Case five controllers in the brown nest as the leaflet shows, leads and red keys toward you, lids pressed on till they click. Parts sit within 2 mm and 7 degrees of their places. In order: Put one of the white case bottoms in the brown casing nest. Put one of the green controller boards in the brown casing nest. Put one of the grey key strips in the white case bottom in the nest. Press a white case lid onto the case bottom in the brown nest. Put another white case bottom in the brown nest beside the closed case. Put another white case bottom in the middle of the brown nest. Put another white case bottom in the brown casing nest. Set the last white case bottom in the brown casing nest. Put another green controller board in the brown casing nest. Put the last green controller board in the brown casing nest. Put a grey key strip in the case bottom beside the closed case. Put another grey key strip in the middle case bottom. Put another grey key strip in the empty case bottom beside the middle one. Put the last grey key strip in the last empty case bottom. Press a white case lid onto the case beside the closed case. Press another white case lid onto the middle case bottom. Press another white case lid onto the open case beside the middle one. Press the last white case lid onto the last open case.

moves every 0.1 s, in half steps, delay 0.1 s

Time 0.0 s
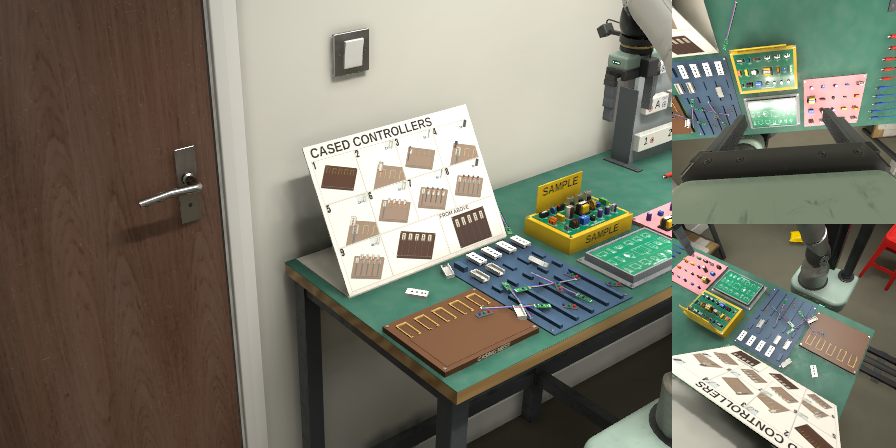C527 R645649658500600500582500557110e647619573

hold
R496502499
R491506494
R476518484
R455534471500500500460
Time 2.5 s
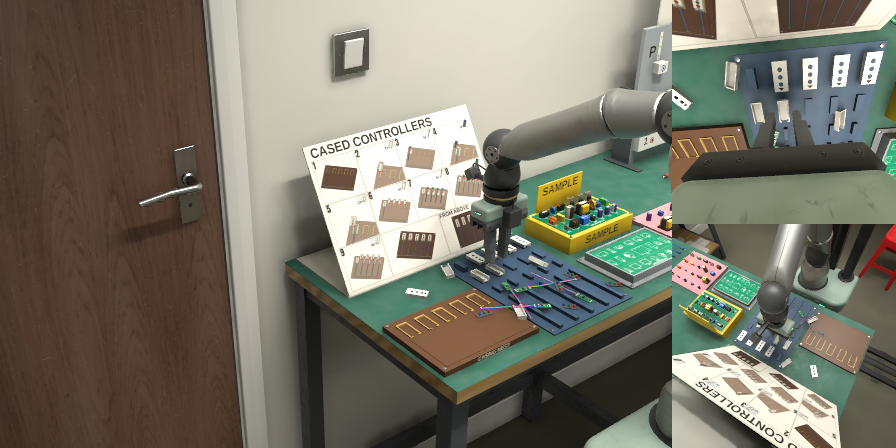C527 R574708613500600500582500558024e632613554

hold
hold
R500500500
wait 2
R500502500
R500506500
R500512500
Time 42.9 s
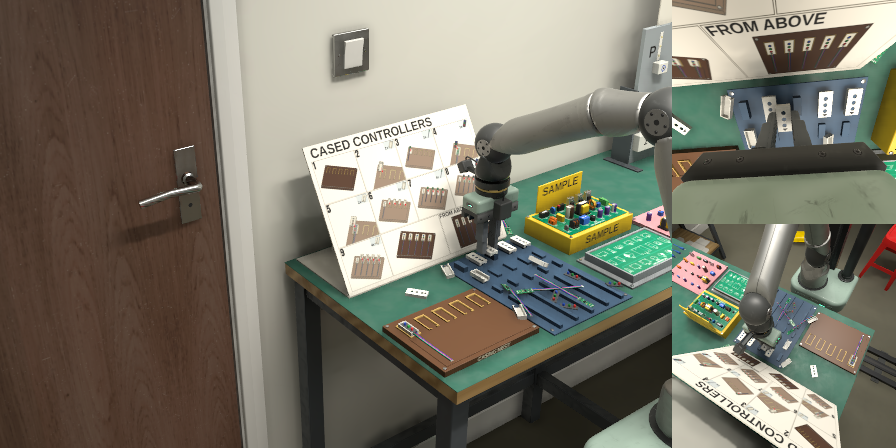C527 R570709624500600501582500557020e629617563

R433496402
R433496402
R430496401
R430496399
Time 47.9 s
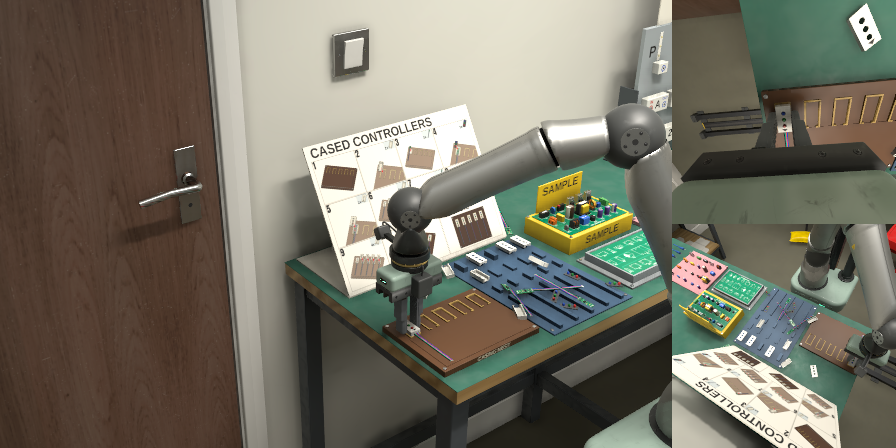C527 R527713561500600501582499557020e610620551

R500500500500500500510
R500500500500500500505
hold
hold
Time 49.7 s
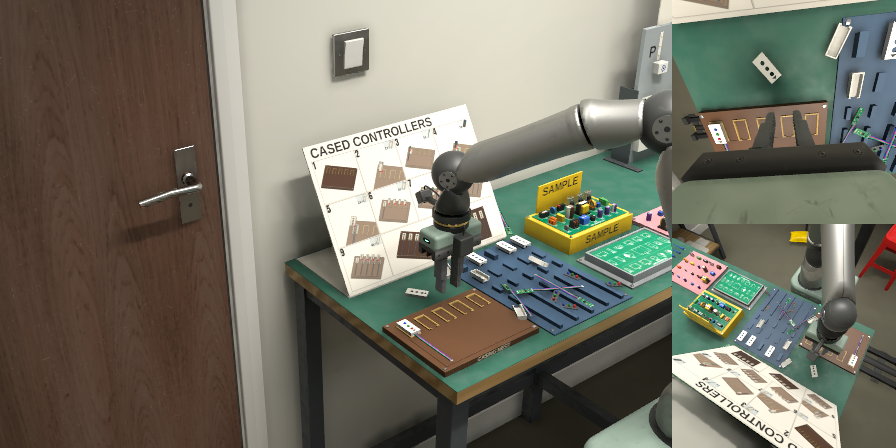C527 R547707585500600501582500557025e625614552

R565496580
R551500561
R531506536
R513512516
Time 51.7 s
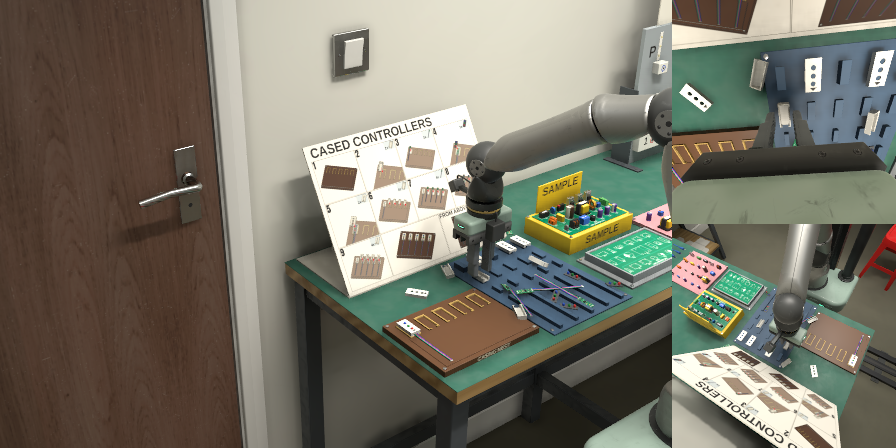C527 R565712607500600500582500557025e629614556

R500508500
hold
hold
R500500500500498500491
hold
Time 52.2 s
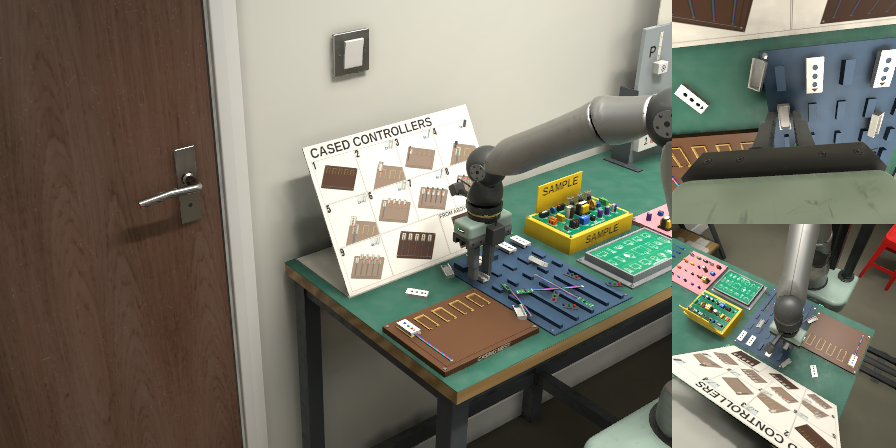C527 R565713607500600500582500557025e629614556

hold
hold
R500500500500500500496
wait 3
R500494500
R500486500
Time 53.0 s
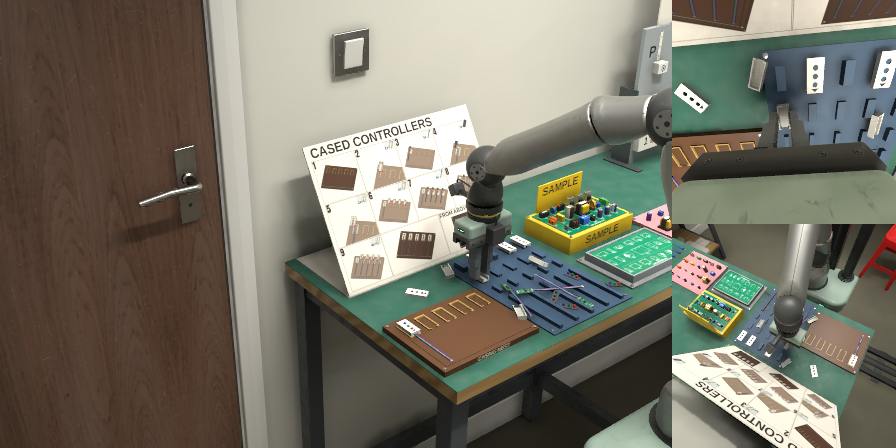C527 R565713607500600500581500558016e629614556

R497480497
R490480487
R472486463
R454492437
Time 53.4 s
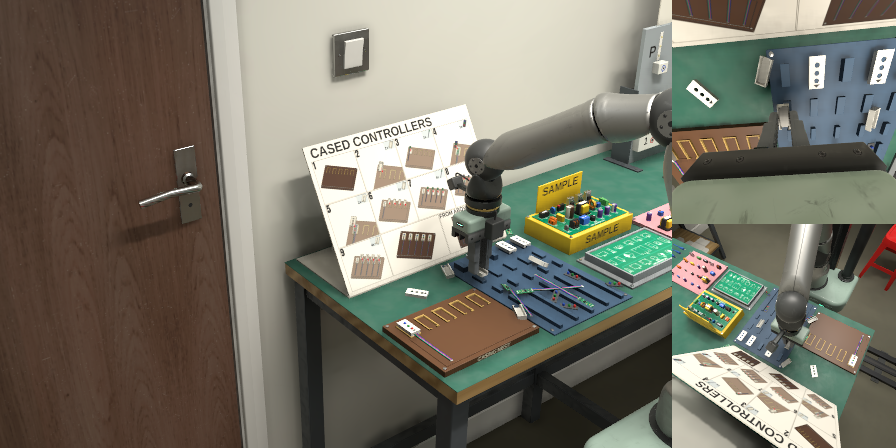C527 R564710606500600500581500558016e629614555

R439496415
R430498405
R425498401497500501500
R429498403
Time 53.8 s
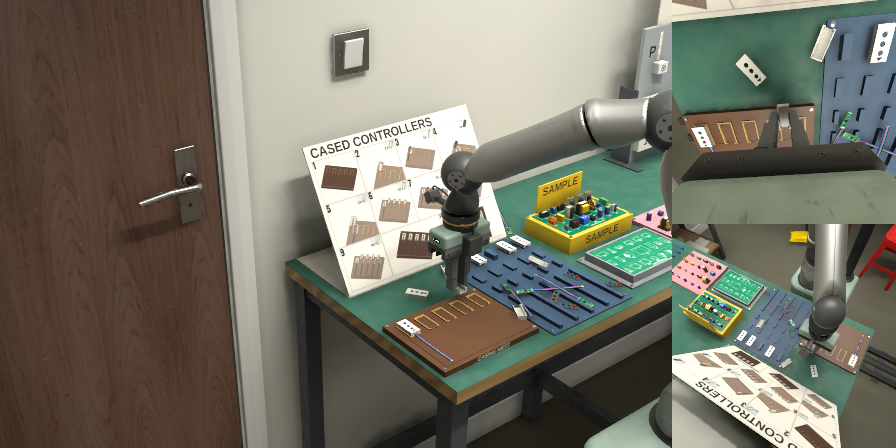C527 R551708588500600501581500558016e626614551

R436500412
R447504427
R467508454
R485512479
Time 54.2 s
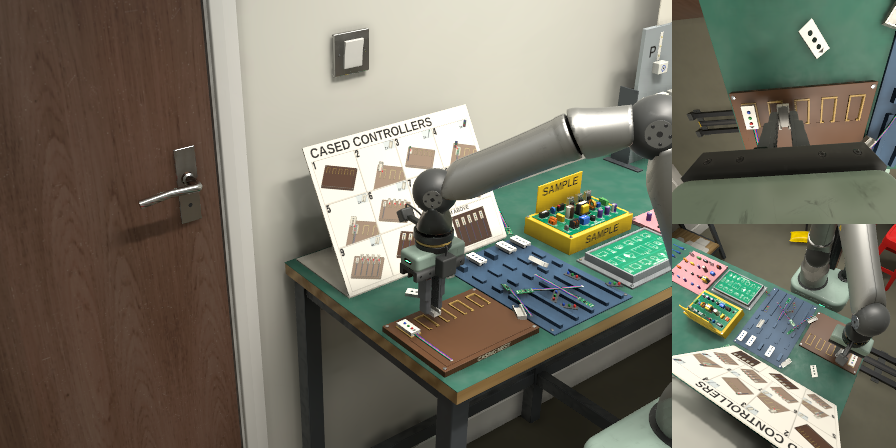C527 R537708569500600500582500558016e619615549

R493510495
R498508499
hold
hold
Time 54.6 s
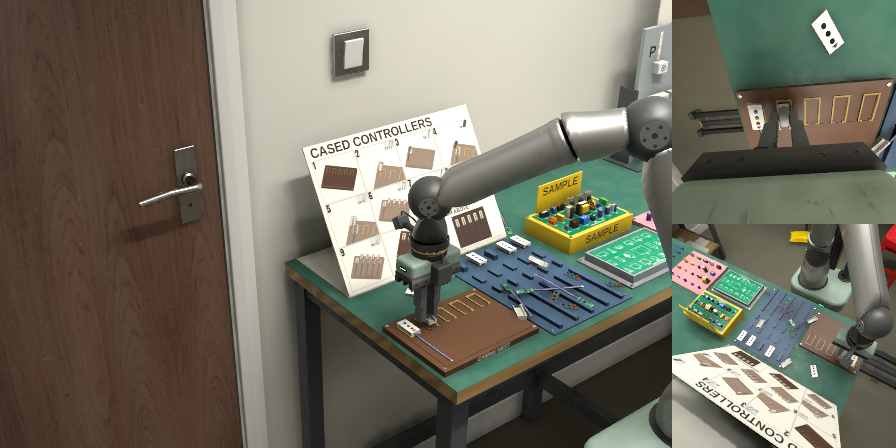C527 R535711566499600500582501558016e617616550

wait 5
R502502501
R502504501503500499500
R500506500e500502506
R500508500
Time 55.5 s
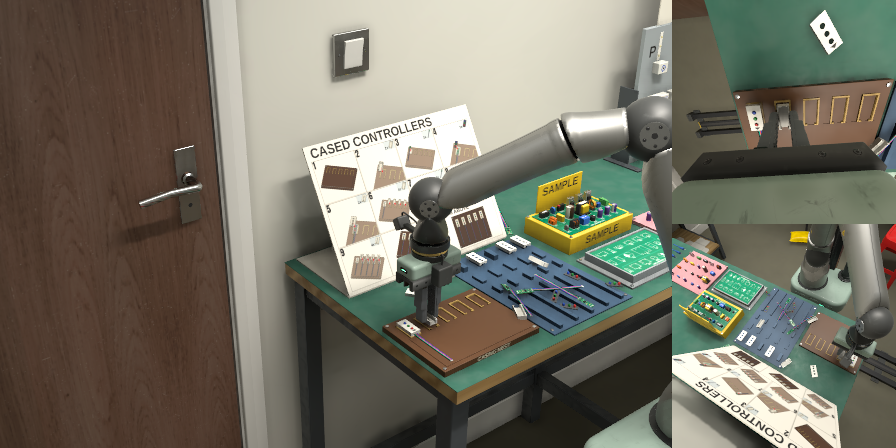C527 R535711567500600501581500558016e617616550

R501508503
R500506500
R500504500
hold
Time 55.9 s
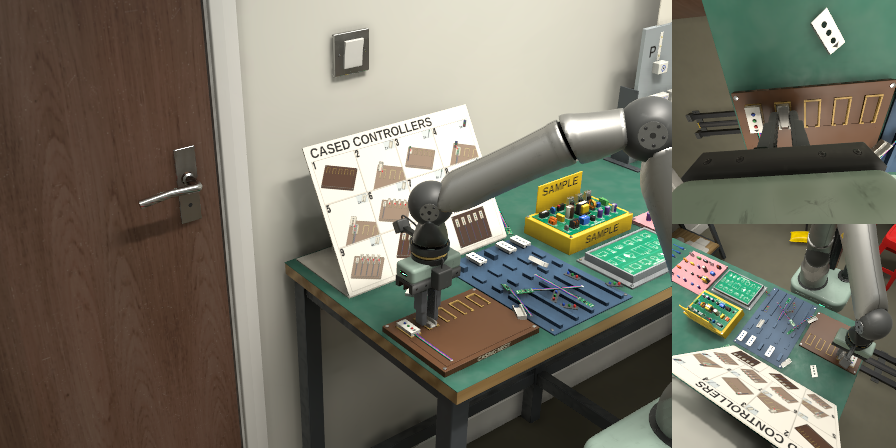C527 R535713567500600501582500558016e617617551

hold
R500500500500500500510
hold
hold
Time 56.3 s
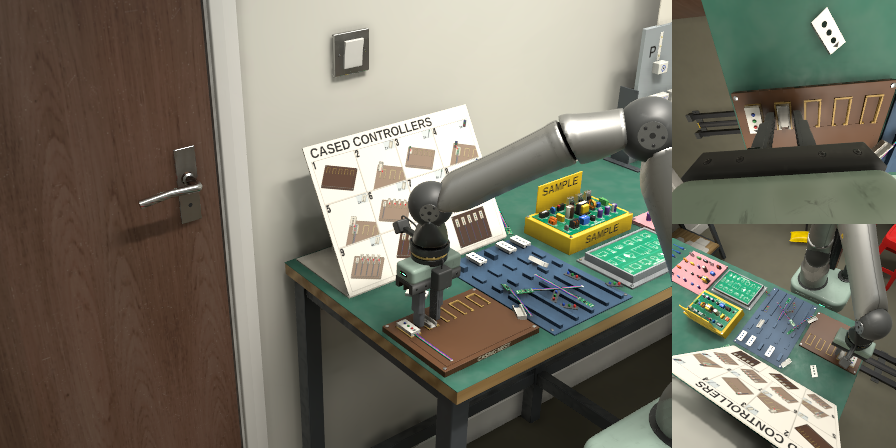C527 R535713567500600501582500558026e617617551

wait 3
R500494500
R500488500
R499484502500498500500
R502482505500492500500
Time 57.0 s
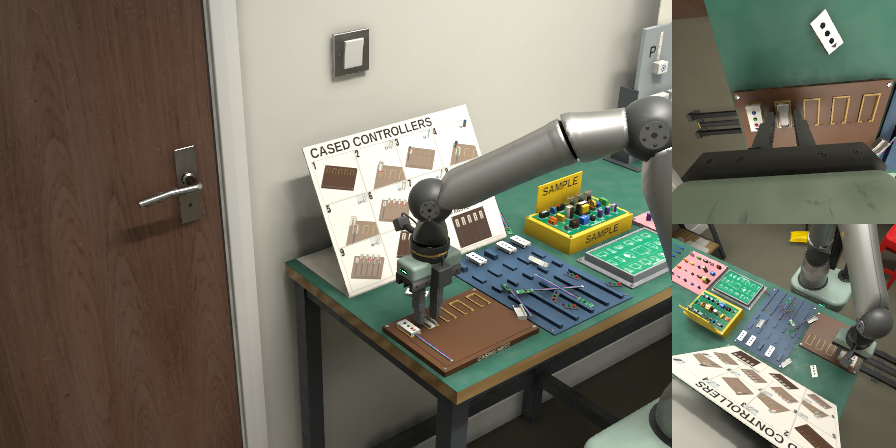C527 R536712567500600501582500558026e617616551

R507486516497472501500
R510494530495450502497
R511498543495430502500
R514498551494414500500
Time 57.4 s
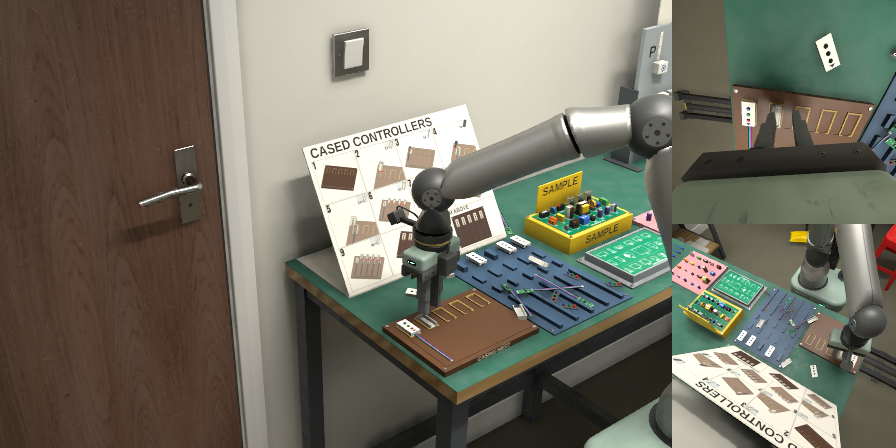C527 R537709572499600498562502579023e619616552

R516498556494404500500
R518498557493402497500
R518498557493402495500
R518500559495402496500
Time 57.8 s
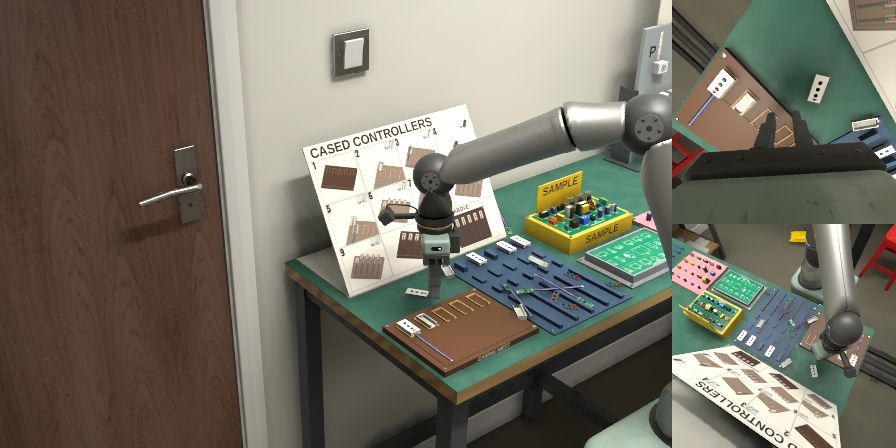C527 R540708582502600494503506600023e620618561

R518498559495402496500
R518498557496402494500e500524548
R518498557499400493500
R518496557499402493500
